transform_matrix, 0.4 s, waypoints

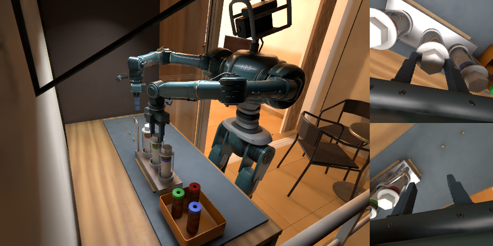R 507 -249 249, -1 1 -100, -33 -94 -1, 56. L 504 -4 202, -1 0 -100, -26 97 0, 49. Base. Camera 824 744 671, -47 -77 -44, -87 49 7
right matrix: 0.944 -0.331 -0.006 0.507 -0.331 -0.944 0.008 -0.249 -0.008 -0.006 -1.000 0.249; gripper: 0.056
left matrix: -0.965 -0.261 -0.006 0.504 -0.261 0.965 -0.001 -0.004 0.006 0.000 -1.000 0.202; gripper: 0.049
base: 0.000 0.000 0.000

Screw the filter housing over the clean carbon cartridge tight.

left matrix: -0.966 -0.260 -0.006 0.504 -0.260 0.966 -0.002 -0.004 0.006 0.000 -1.000 0.201; gripper: 0.011
